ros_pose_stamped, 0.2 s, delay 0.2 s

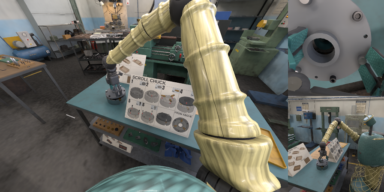R 770 -35 92, -1 0 -100, -97 -25 1, 99. Base. Head -20 40. Camera 131 -30 554, 72 -27 -64, -35 -94 0
pose: {position: {x: 0.7704, y: -0.0353, z: 0.0921}, orientation: {x: 0.792, y: -0.610, z: -0.004, w: 0.004}}
gripper: {position: 0.0991}
base: {forward: 0.0000, left: 0.0000, turn_left: 0.000}
head: {pan: -0.356, tilt: 0.700}

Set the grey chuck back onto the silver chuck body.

pose: {position: {x: 0.7713, y: -0.0341, z: 0.0933}, orientation: {x: 0.792, y: -0.610, z: 0.006, w: -0.008}}
gripper: {position: 0.0898}
base: {forward: 0.0000, left: 0.0001, turn_left: 0.000}
